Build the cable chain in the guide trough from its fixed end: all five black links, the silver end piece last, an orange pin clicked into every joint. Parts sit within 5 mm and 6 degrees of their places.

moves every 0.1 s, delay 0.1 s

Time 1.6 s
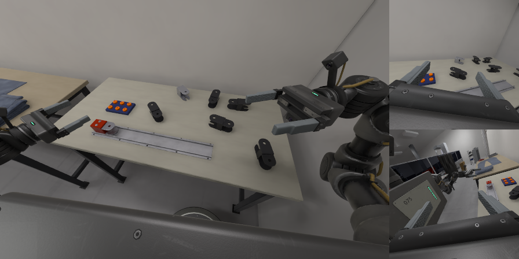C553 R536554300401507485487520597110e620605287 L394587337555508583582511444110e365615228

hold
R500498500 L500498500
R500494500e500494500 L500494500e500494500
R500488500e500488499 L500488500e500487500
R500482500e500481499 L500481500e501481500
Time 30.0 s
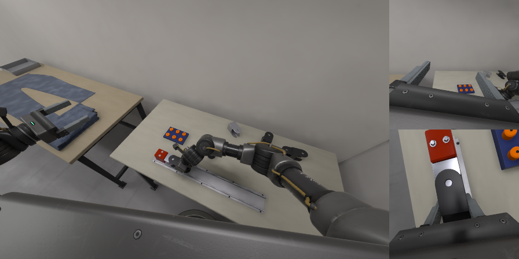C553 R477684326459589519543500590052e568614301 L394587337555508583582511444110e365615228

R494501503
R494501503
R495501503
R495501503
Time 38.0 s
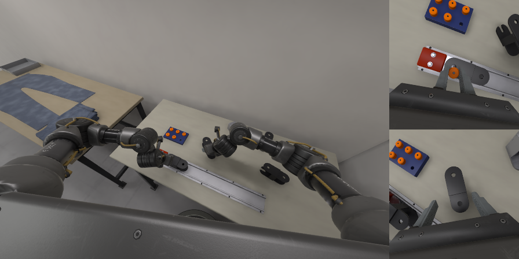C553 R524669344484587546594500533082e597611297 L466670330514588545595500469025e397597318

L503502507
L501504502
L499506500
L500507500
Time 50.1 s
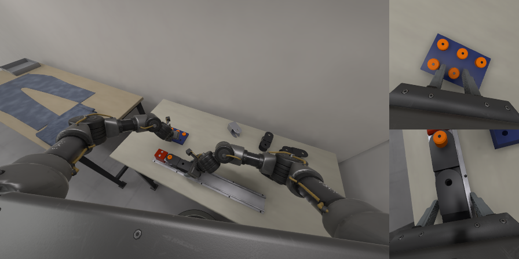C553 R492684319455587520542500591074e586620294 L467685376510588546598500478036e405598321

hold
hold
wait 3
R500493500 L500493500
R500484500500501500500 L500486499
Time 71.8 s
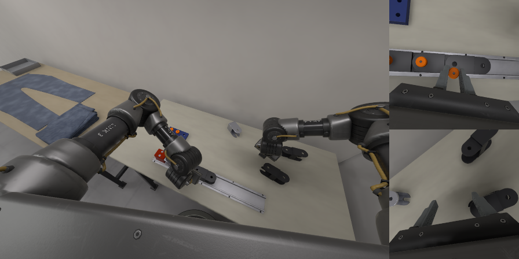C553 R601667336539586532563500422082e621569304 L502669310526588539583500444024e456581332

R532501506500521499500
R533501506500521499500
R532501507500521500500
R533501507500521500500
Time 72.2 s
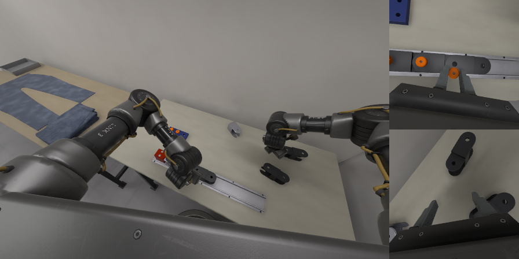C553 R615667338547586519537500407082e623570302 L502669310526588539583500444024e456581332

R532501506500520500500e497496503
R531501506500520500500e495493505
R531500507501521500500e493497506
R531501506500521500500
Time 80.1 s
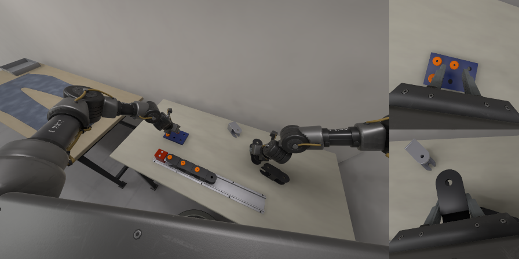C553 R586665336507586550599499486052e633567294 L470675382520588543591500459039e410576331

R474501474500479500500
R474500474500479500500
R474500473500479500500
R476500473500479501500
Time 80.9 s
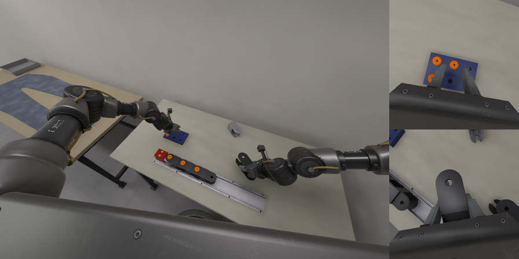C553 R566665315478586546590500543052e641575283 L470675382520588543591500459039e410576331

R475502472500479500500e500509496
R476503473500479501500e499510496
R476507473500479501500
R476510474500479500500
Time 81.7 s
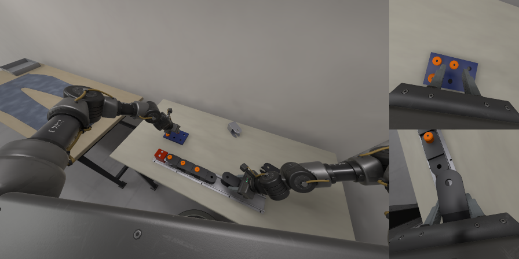C553 R547674296457586526552500586052e638586282 L470675382520588543591500459039e410576331

R493524499499491500500
R495518500
R498511501
R498506500
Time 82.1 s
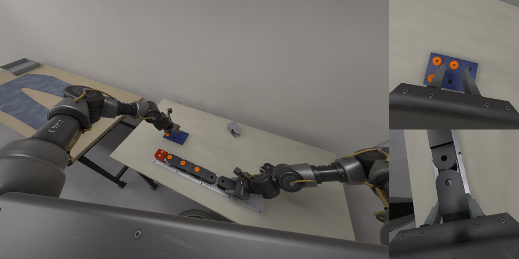C553 R544683295454586521542500591052e634591283 L470675382519588543591500459039e410576331

hold
R500501500500500500500
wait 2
R500501500
R498502500
R496502501
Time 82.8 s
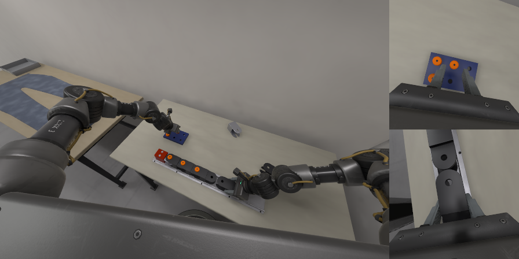C553 R544684295454586521542500591052e633593283 L470675382520588543591500459039e410576331

R495502501e494500507
R494502502
R494502503
R494502503
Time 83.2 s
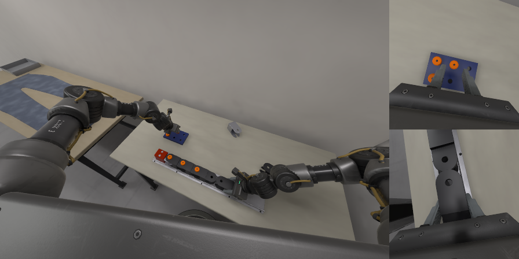C553 R542684296454586521542500591052e632593285 L470675382519588543591500459039e410576331

R494502503
R494502503
R494502503
R494502503
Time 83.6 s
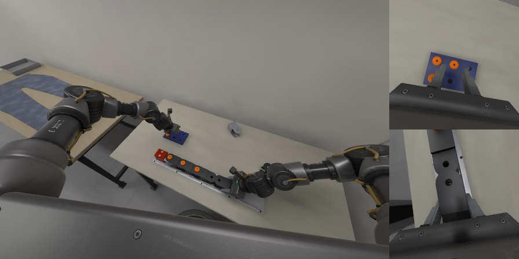C553 R540684297454586521542500591052e629593287 L470675382519588543591500459039e410576331

R494502503
R494502503
R494502503
R494502502
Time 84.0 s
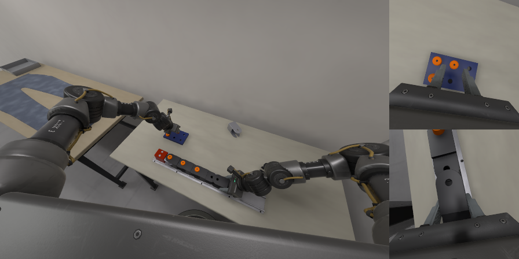C553 R538684298454586521542500591052e628594289 L470675382520588543591500459039e410576331

R494502502
R494502502
R494502503
R494502503
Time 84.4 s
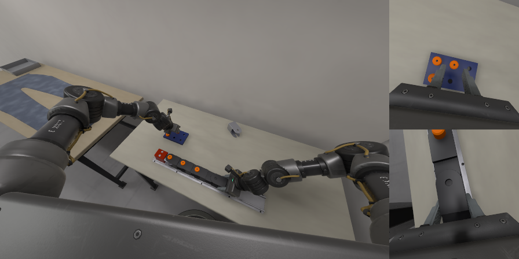C553 R535684299454586521542500591052e625594290 L470675382520588543591500459039e410576331

R494502503
R494502503
R494502503
R494502503
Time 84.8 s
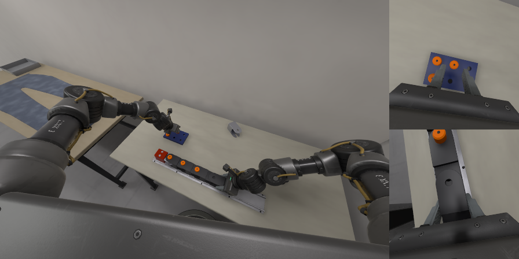C553 R533684300454586521542500591052e623595292 L470675382519588543591500459039e410576331

R494502503
R494502502
hold
hold
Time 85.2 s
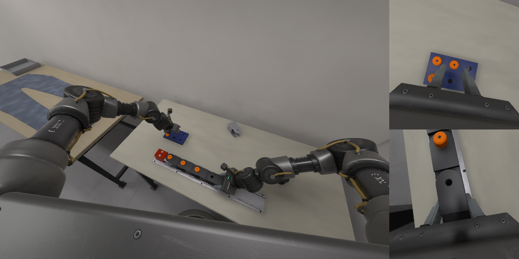C553 R531684301454586521542500591052e621595294 L470675382520588543591500459039e410576331

hold
R500501500500500500522 L501504502
R500500500 L502510505
L504517508
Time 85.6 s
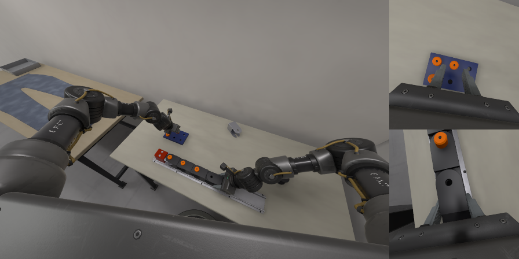C553 R530684301454586521542500591052e621595294 L470676383520588543591500459039e410576331

L505520510
L504518509e516511501
R500499500 L503514506
L501508504
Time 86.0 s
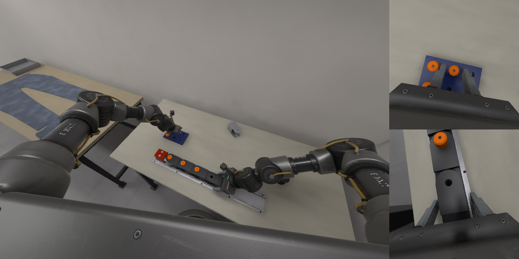C553 R530684301454586521542500591074e621595293 L472683386519588543591500459039e416581331

L501504502
hold
hold
L500501500500499500474
hold
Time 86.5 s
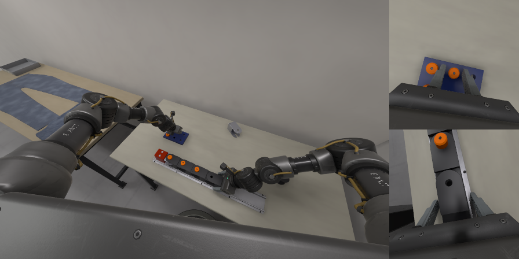C553 R530684301454586521542500591074e621595294 L472685387520588543591500459039e418583331

L500500500
hold
hold
hold
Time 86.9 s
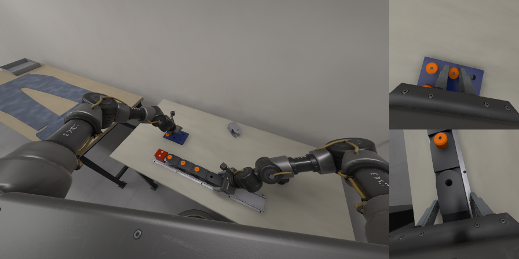C553 R530684301454586521542500591074e621595294 L472685387519588544592500460025e418583331

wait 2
R500494500 L500493500
R500485500 L501484498500501500500
R501470500e503477511 L506472493500502500500
R505460500500501500508 L513466484500504500500
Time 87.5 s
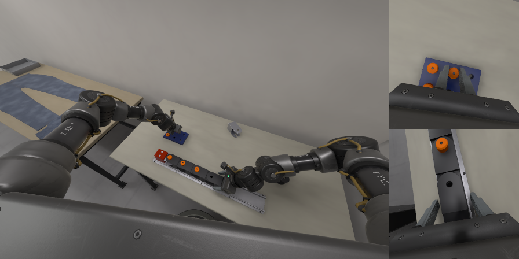C553 R530680301454586521542500591074e621594294 L472681386519588544591500460025e417581332

R519460501499502499500 L523471472500505500500
R535469502499504499500 L531481462500506500500
R549482503499504499500 L536490455500506501500
R555494503499504499500e542478463 L536493453500506501500
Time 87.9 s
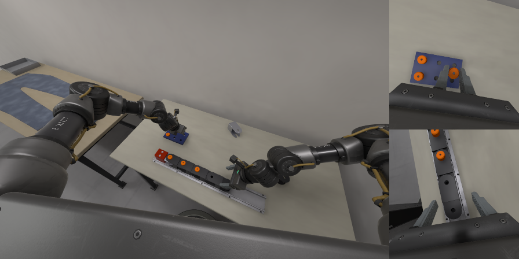C553 R540665302456587523546500589082e629580295 L482671375523588542588500453025e416574333

R557500504499504499500 L534494452500506500500
R555503504499505499500 L531495452500506500500e521500504
R555504505500505498500 L529495451499506500500e525500504
R555504505500505498500 L528495450499506500500e527502503
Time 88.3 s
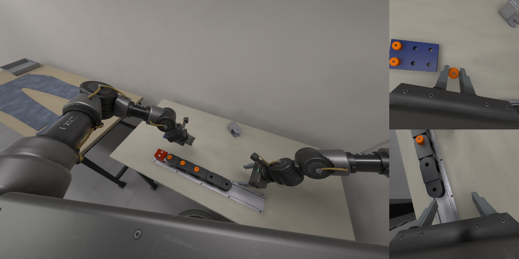C553 R562665304458588524551501586082e644573279 L495668355526588541584500446025e422574334

R556504504499504499500e523490457 L527495450500505500500e529505502
R557505503499504499500e520494457 L526496448500506500500e534506500
R557505503499505499500 L525495448500506500500
R555504504499505498500 L524495448500506500500
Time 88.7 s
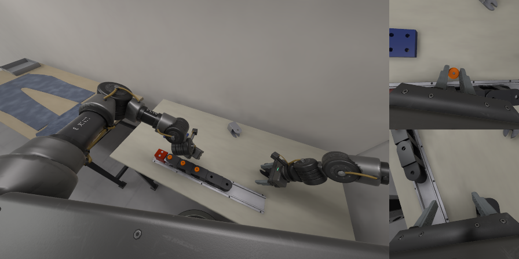C553 R585667305461589526556500583082e654569261 L506666335529588538580500439025e433576335

R552503504499504498500 L523496447500505500500
R548503504500504499500 L522497447500506501500
R537503503500503499500 L521500450500505501500e558505489
R525502501500502499500 L519503455500505501500e553506487
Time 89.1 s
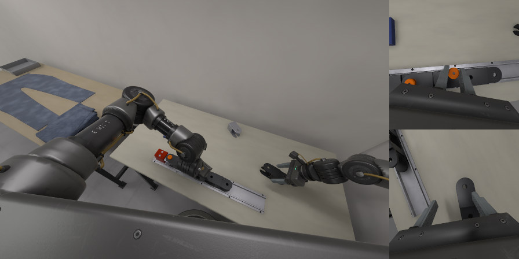C553 R605669307464589527561500579082e658566250 L515665314532588536574500433025e452579333

R511501501 L513507468500504500500
R503500501 L507510480
L502510491500501500500
L500507497
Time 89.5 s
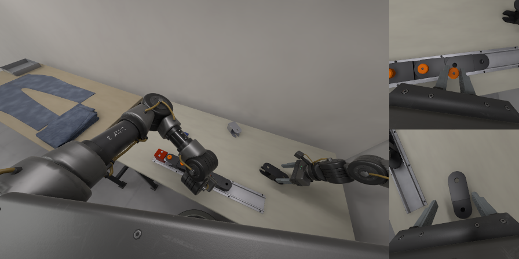C553 R610669307465590528562500579082e658565247 L520668302533588534571500430025e467582329

hold
L500501500
hold
hold
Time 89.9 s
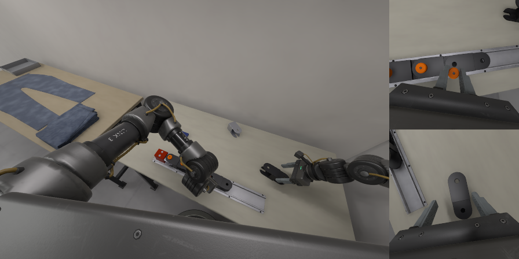C553 R610669307465590528562500579082e658565247 L520669302533588534571500430025e468584328

hold
hold
hold
L504500504
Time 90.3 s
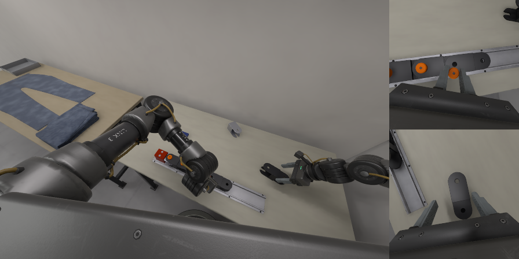C553 R610669307465590528562500579082e659565247 L520669302533588534571500430025e468584328

L509501508
L511501511
L509502510
L505503506
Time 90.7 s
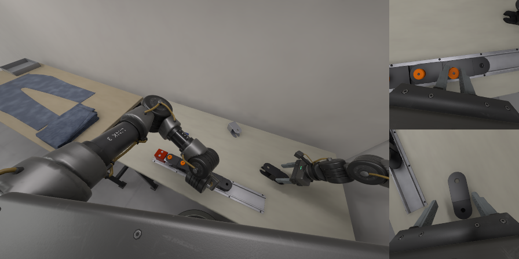C553 R610669307465590528562500579082e658565247 L523669305533588534571501430025e467584328

L502504501
L500506500
R500500499 L499507500
L499509500
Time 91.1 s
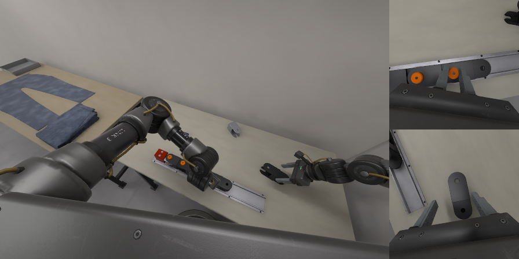C553 R610669307465590528562500579082e658565247 L524672306533588534571500430025e465585328

L499510500
L499511500
L499511500
L499509500
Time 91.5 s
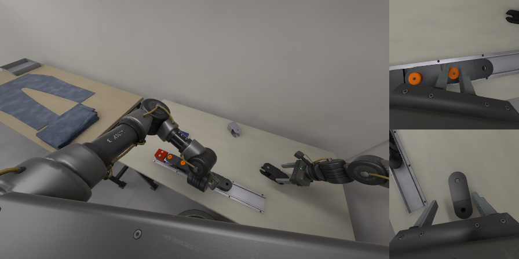C553 R610669307465590528562500579082e659565248 L525674306534587535571500430025e464587328

hold
hold
R505500503 L501504500
R509500504 L502501499
R512500505 L502500499
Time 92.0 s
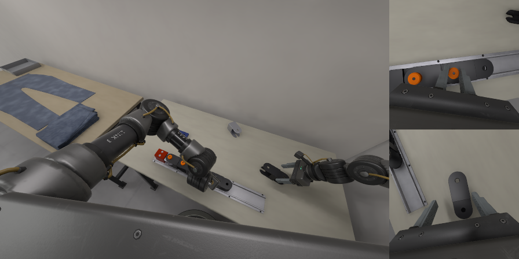C553 R610669307465590528562500579082e659565248 L525674306534587535571500430025e464588328

R512499503500500501500 L501500500499500500514
R508499502
R503499501500500500500 L500500500
hold
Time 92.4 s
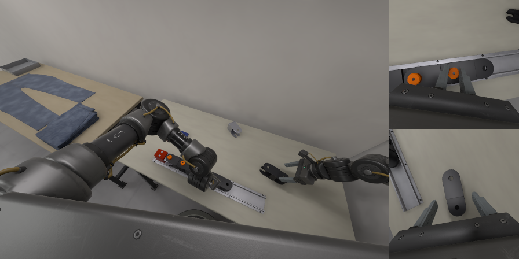C553 R614669308464589528562500579082e659565246 L525674306534588534571500430028e464587328

R499500500
hold
L500499500
L500493500
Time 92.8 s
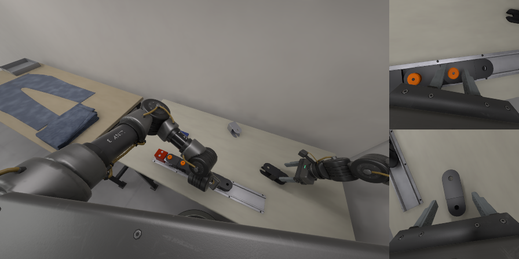C553 R614669309465589528562500579082e659565246 L525674306534588534571500430039e464587328

L498485501500499500500
R500500500 L488478510500497500500
L476475521500495500500
L464481532500493500500
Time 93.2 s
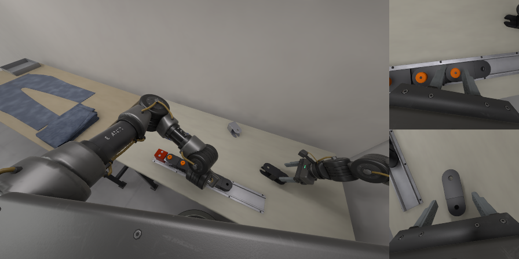C553 R614669309465589528562500579082e658565247 L522667308533588535573500431039e464583329

L457490537500493501500
L455496539500493501500e444487511
L456499539500492500500e440490507
L456500539500492500500e438493502
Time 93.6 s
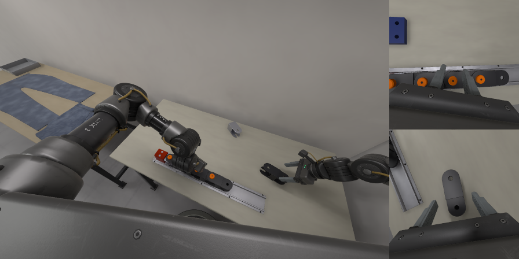C553 R615669309465589527562500579082e659565246 L506663323529588538579500439039e446576335

L455500539500493500500e436493498
L455500539500493500500
L455500538500493500500
L455500539500492500500
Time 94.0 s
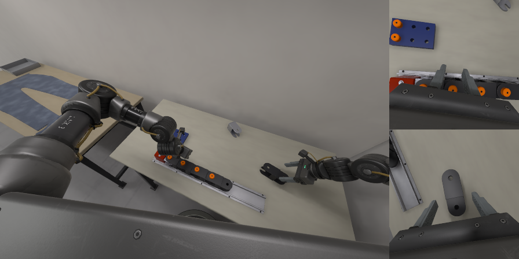C553 R615669309465589527562500579082e659565247 L488663339524588540585500448039e421573335

L455499539500492500500
L456499539500492500500
L456500539500493500500e463493486
L457504539500493500500e470493488
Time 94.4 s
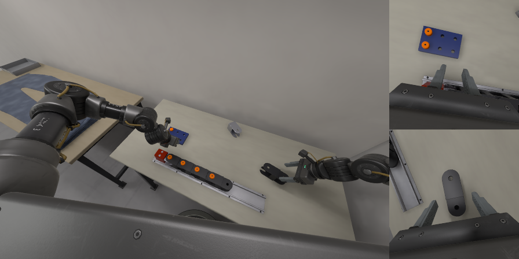C553 R615669309465589528562500579082e659565247 L470663354520588542590500457039e402571330

L459509540500493500500
L468518539500493500500
L477525536500493500500
L489525525501495500500
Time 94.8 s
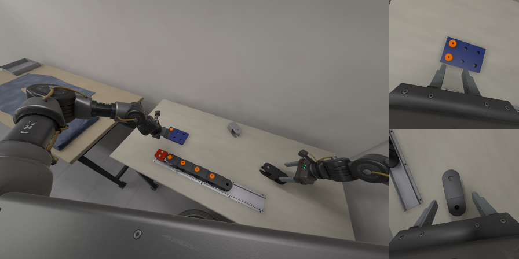C553 R615669309465589528562500579082e659565247 L455668370516589544594500466039e394570326

L497519515501497500500
L501510506
hold
L501500499
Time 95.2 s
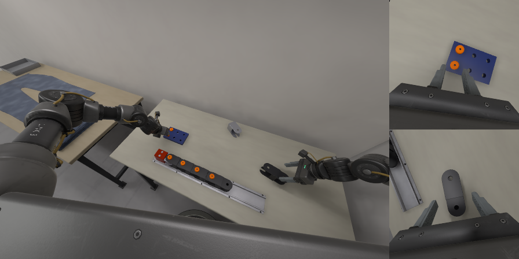C553 R614669309465589527562500579082e659565246 L453675376514588545595500470039e396576326

hold
hold
R498507502
R495515504 L500500500
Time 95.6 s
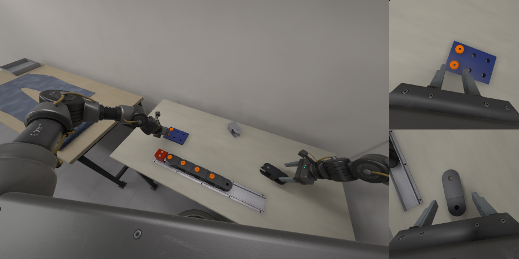C553 R615669309465589528562500579082e659565247 L454675376514588545595500470039e396576326

R491527506
R488533508
R489531507e490517524
R492523506
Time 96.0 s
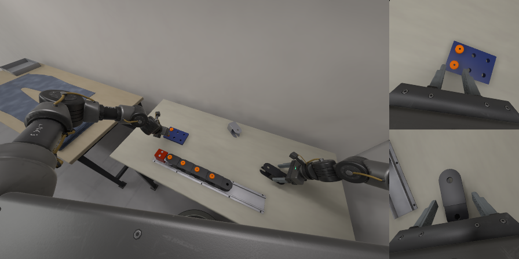C553 R611680311465589527562500579082e656570253 L453675376514588545595500470039e396576326

R496513504
R498506501
R499502500
hold
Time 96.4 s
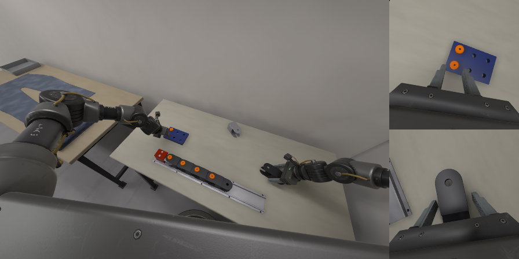C553 R609685312465589527562500579082e654574258 L453675376514588545595500470039e396576326

hold
R500499500500500500460
R500499500500500500460
R500499500500500500460
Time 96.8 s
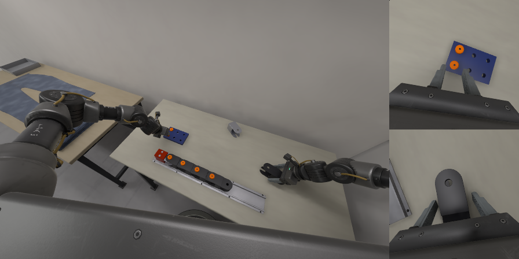C553 R609685312465589527562500579082e654574258 L453675376514588545595500470039e396576326

R500500500
R500500500500500500471
hold
hold
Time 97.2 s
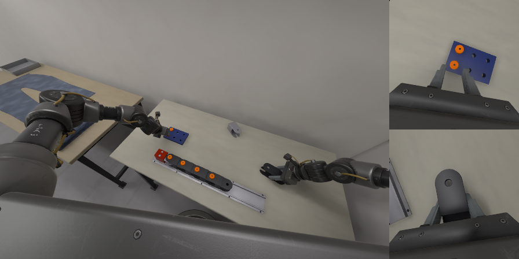C553 R609685313465589527562500579052e654574259 L453675376514588545595500470039e396576326

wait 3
R500493500
R498485499
R490473494500498500500
R480467486500496500500
R467470477500494500500
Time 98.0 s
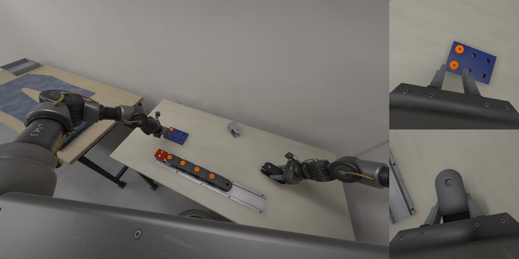C553 R608680312465589527561500579052e655571256 L453675376514588545595500470039e396576326

R458478471500493500500
R454486469500493500500
R452491468500494501500
R451495468499494501500e494509514
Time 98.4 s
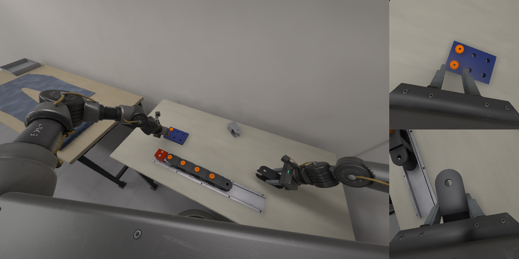C553 R593670302463590525554499584052e657569253 L454675376514588545595500470039e396576326

R451499469499493500500e492512521
R454508473500493500500e487520525
R458519477500494501500e483529524
R469529486500495501500e483531520
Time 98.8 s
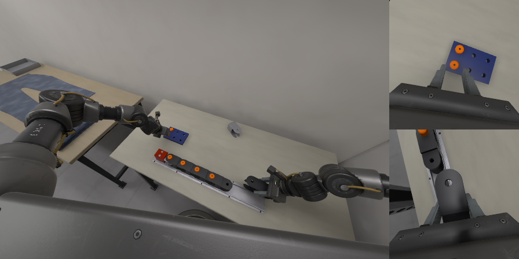C553 R574670289461590521546500589052e653574260 L453675376514588545595500470039e396576326

R481531496e485527515
R491526500500498500500
R496517501
R498510501
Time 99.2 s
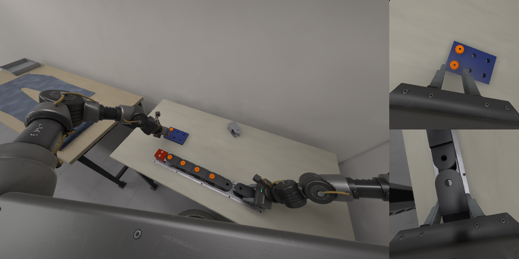C553 R564681286459589518542500591052e647585267 L453675376514588545595500470039e396576326

R499505501
hold
R500501500
hold
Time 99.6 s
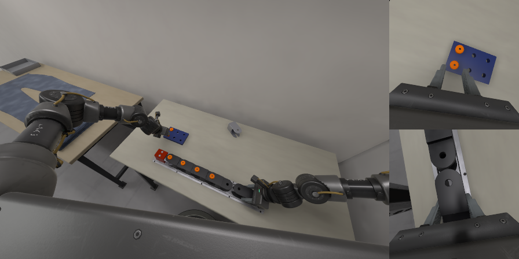C553 R564684286459589518542500591052e646587268 L454675376514588545595500470039e396576326

hold
R499501500
R497501500
R495501501
R494501502
R494501503
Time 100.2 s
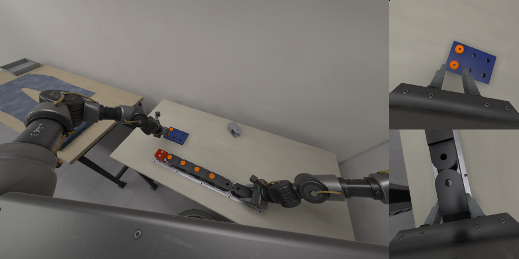C553 R562684287459589518541500591052e645587269 L453675376514588545595500470039e396576326

R495501503
R495501503
R494501502
R494501502
